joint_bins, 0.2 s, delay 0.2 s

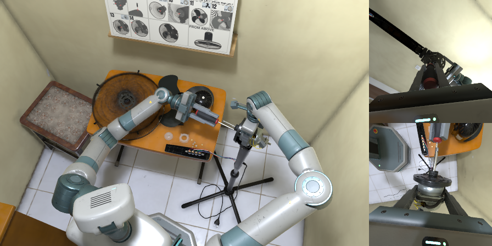R joints 113 32 -110 93 -72 83 -32, 640 -181 984, 0 -2 -100, 100 -2 0, 81. L joints 40 23 -33 88 -60 60 -112, 641 -19 953, 0 -100 3, 71 2 70, 30. Torso joints 626. Base. Camera 37 -263 2259, 36 24 -90, 50 -87 -3

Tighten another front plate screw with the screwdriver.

128 128 128 128 128 128 128 142 128 128 128 128 128 128 128 40 128 128 128 128
